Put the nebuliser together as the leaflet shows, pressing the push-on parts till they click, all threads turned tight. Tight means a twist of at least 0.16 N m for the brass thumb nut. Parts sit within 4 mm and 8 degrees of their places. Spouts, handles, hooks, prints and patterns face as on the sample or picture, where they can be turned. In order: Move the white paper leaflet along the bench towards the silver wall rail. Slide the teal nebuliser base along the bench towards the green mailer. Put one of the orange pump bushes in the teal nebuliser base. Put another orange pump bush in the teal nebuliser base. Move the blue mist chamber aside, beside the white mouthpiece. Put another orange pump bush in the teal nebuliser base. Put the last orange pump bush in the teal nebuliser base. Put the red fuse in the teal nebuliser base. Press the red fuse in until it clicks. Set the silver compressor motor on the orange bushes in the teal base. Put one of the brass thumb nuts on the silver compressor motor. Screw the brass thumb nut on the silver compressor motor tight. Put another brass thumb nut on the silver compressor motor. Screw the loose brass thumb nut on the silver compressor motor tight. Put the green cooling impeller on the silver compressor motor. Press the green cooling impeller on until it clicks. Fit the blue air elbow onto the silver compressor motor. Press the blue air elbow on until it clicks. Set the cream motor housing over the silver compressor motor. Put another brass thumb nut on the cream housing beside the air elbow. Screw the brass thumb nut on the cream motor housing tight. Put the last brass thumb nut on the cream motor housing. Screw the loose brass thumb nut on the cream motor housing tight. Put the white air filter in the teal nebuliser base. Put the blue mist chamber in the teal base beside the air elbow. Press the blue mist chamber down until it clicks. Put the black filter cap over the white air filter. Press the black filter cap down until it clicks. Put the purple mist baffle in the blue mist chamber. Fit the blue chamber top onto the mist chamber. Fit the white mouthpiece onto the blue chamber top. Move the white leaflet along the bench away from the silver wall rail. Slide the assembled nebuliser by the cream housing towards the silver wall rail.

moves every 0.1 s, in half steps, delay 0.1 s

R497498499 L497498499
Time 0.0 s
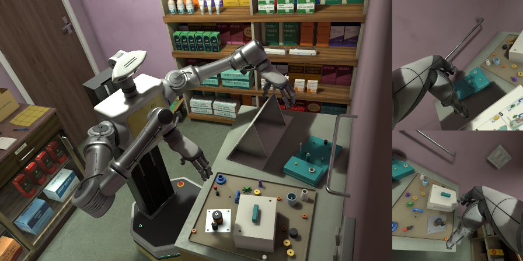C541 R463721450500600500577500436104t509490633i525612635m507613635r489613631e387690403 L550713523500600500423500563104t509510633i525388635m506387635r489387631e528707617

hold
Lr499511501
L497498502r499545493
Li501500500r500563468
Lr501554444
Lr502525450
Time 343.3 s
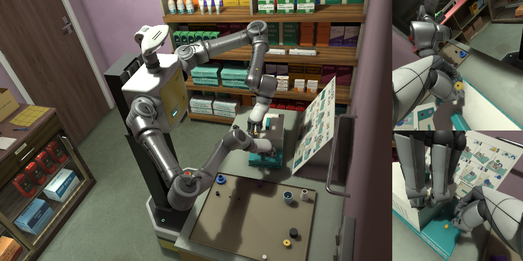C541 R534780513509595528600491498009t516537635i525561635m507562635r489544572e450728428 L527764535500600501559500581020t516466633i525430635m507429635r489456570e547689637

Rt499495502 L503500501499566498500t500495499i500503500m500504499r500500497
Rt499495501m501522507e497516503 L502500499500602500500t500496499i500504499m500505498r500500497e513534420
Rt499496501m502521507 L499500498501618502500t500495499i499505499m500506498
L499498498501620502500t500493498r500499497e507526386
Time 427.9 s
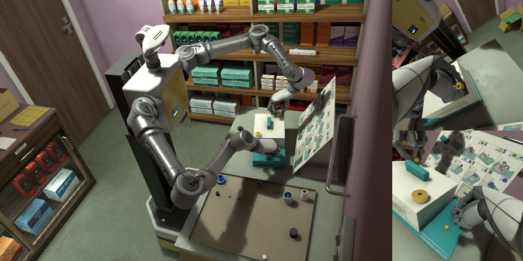C541 R539781513506596529599492506000t518547632i526560636m506556631r489544570e453728429 L561764566500600499597499477017t516466634i525434634m507432634r489456565e548693634

Lt500500499i500499500m500499500r500501502
L495498498502474499500
L495500498503422501500t500500499i500499500e494498536
L500498500501392502500t500499500i500499500m500498500
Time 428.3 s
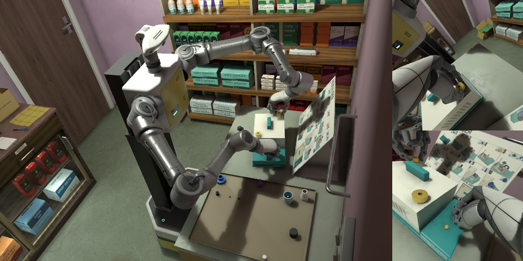C541 R539781513507596529599491506000t518547632i526560636m506557631r489544570e452728429 L560763565500600500591499458020t515468634i526433634m507431634r489457566e549693628

L501498502500382500500t500499500i500499500
L500496504500380500500t500499500e478486596
L499498503498380501500
L499498503498382501500e463468597
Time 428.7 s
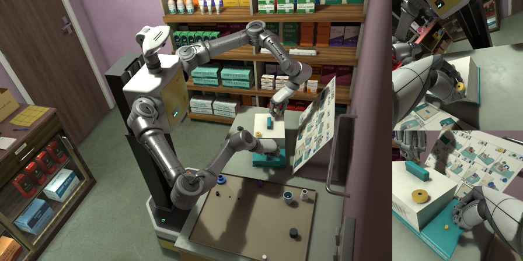C541 R539781513507596529599491506000t518547632i526560636m506557631r489544570e453728429 L560763565501600501589499545023t515469634i526431634m507429634r489457566e546691643

L499500503498382501500t500500501i500497501m500499501r500500505
Rr500500499 L498496501498414501500i500501501m500503501
Li500502501m500504501
Lt500498500i500499500m500501500
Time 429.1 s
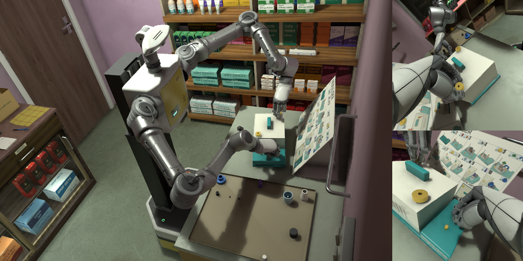C541 R539781513507596529599491506000t518547632i526560636m506557631r489544570e452728429 L560763566500600501544499590023t515469635i526430635m507429635r489457570e539685660

L499500498497504499500t501493498i500501499m500502498r500500499
Rm500504504 L500500500499536498500t501489497i499503499m499503498r500500497e514516475
L500500500499580498500t501490497
L499500496500610500500t500491498m500505498r500500497e540536413
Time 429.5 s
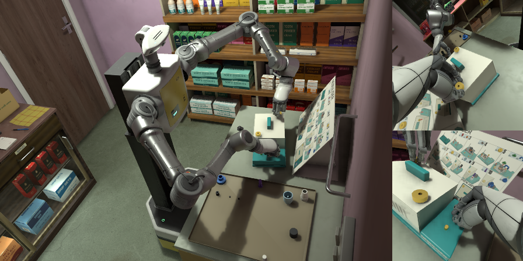C541 R539781513507596529599491506000t518547632i526560636m506557631r489544569e453728429 L560763566501600500554500584018t516466634i525432635m507431635r489457569e539685660

L498500494501618502500t500491498i500503499m500506498r500500497
L496498495502620499500t500489497i500504499r500500497e537526388
L496498495502620499500t500489497r500499497
L496498495502620499500t500488496r500499497e520512399
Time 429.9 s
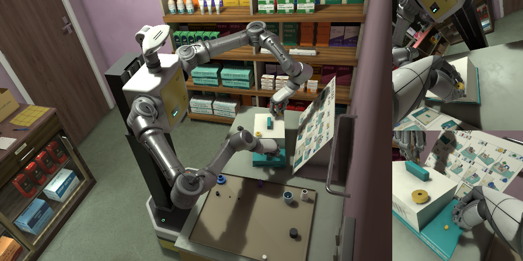C541 R539781513506596529599491506000t518546632i526560636m506556631r489544569e453728429 L561763566501600499598499518017t516466634i525433635m507432635r489457565e546692643

L494500496502618499500t500489497i499502499
L494498496502586499500t500495499i500501500m500502500r500501500
Rr500500501 Lt500499500i500499500m500499500r500501502
Lt500500499
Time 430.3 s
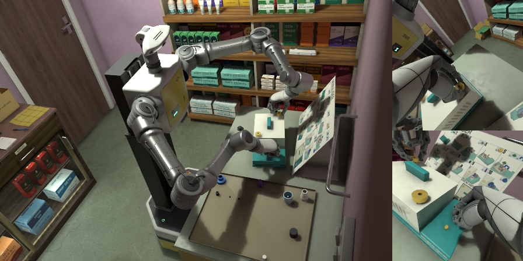C541 R539781513506596529599491506000t518546632i526560636m506556631r489544569e453728429 L561763565500600499589499455018t516467634i525433635m507432635r489456563e549694628

Lt500500499i500499500m500499500
Lt500500499i500499500m500498500
Lt500501500i500497500m500497500
L497500499500498500500i500497500m500498500
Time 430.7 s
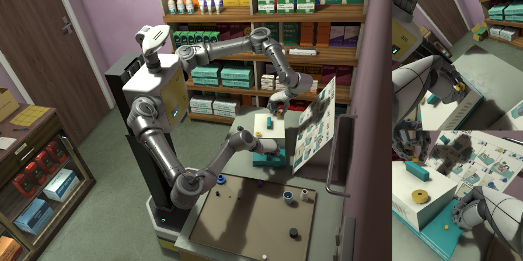C541 R539781513507596529599491506000t518546632i526560636m506556631r489544570e453728429 L560763565500600499587499452021t515469634i526432635m507431635r489457565e549694626

L498500501500466500500e501494508
R495520498 L499500503500422500500
L501498504500392500500i500501500
L500500504501382502500i500501500e483490585
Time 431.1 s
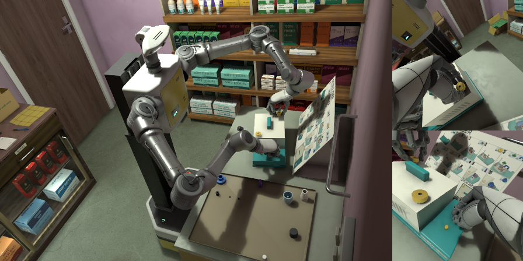C541 R539781513507595529599491506000t518546632i526560636m506556631r489544570e453728429 L560764565501600500599499484025t515470634i526429635m507429635r489457565e549693630

L499498503499380503500
L499498503498380501500
L499498503498380501500e462470599
L499498503498382501500i500499500r500500505
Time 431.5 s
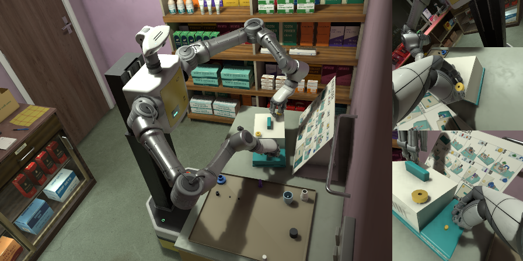C541 R539781513507595529599491506000t518546632i526560636m506556631r489544570e453728429 L560764565501600501584499554024t515470634i526430635m507429635r489457565e544690649

L498496501498414501500t500501500i500502500m500503500r500500506
Lt500501500i500503500m500504500
L499500498
L501500497497502499500t500498500i500499500m500500499
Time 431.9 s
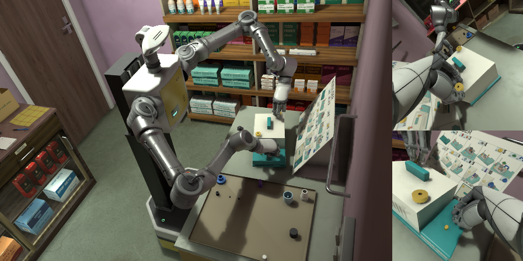C541 R539781513507596529599491506000t518546632i526560636m506556631r489544570e453728429 L560763566500600501541499591023t515471634i526431635m507430635r489457571e538684661

L500500500499534498500t500494499i499500500m500501499r500500499
L500500500500580500500t501489498i499502500m500503499r500500497e532534441
L499500496501610502500t501488497i499504499m500506498
L498500494500618500500t500491498i500504499r500500497e541534397
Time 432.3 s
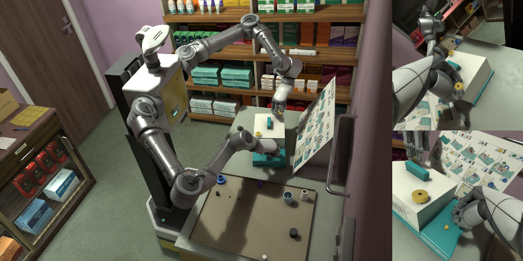C541 R539781513507596529599491506000t518546632i526560636m506556631r489544570e453728429 L560764566501600500570500572018t516466633i525433635m507431635r489457569e541687657

L496500495500620500500t500490497i500504498m500506498r500500497
L496498495502620499500t500490497i500503499r500500497e528516391
L496500495502620499500t501489497r500499497
L496498495502620499500t501490497m500504499e515504407
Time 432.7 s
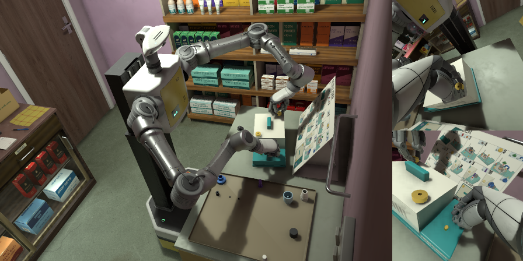C541 R539781513506596529599492506000t518546633i526560636m506556631r489544570e453728429 L560764566500600499600499497017t516467634i525434634m507432634r489457566e547693638

L494498496503586501500t500495499i500501500m500502500r500500499
Lt500501500i500500499m499500500r500501502
L495500498502474499500i500499500m500499500
L497500499502422499500
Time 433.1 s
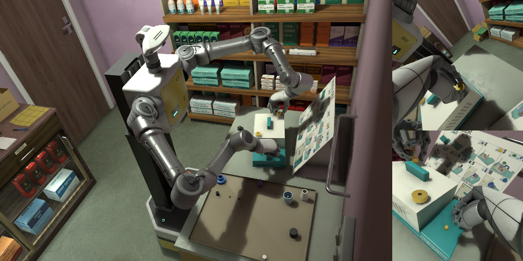C541 R539781513506596529599491506000t518546633i526560636m506556631r489544570e453728429 L560763565499600499588500452019t516468634i526434634m507432635r489456565e549693627

L498500501502390499500t500500499i500499500m500498500e489494568
L499498503500382500500
L499498503500380500500t500499500e476484596
L499498503498380501500
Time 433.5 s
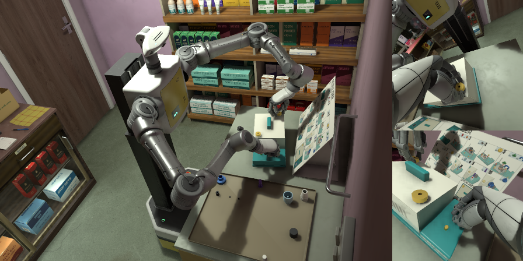C541 R539781513507595529599491506000t518546633i526560636m506556631r489544570e453728429 L560764565501600500597499525023t515470633i526433634m507430635r489457566e547692639

L499498503498380501500e463470597
L499498503498382501500t500500501i500496502m500499501r500500505
L498498501498414501500t500497501i500500502m500503501
Lt500498500i500498501m501500500
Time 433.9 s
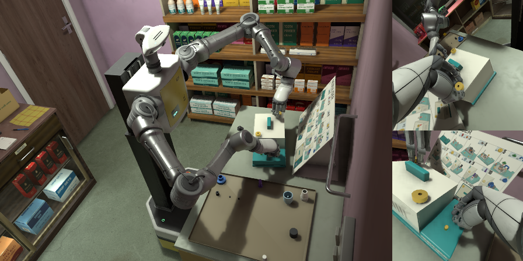C541 R539781513507596529599491506000t518546632i526560636m506556632r489544570e453728429 L560764566500600501548499588023t515469634i526430635m507430635r489457569e540686658

Lt501492498i499504499m500504499r500499500
L499500498497502499500t501488496i499505498m500506497r500500497
L499498498500534500500t501487496i499506498e514516475
L499498498500580500500t501488497m500506498r500500497e533532439
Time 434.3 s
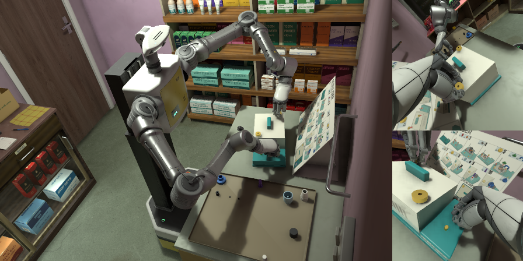C541 R539781513507596529599491506000t518546633i526560636m506556631r489544570e453728429 L560764566500600500542500591017t516466634i525433635m507431635r489457569e538685662

L499498496500610500500t500489497m499507498r500500497
L498498494500618500500t500489497r500500497e539530398
L496498495500620500500t501489497r500499497
L496498495502620499500t501488497r500499497e528516391
